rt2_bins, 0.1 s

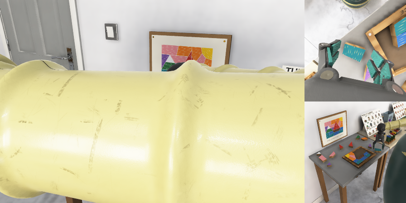R 497 -402 64, 0 1 -100, 82 58 0, 85. Base. Camera 0 -597 455, 81 45 -38, 48 -87 -1

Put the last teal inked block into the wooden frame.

0 128 128 126 128 128 128 62 128 128 128
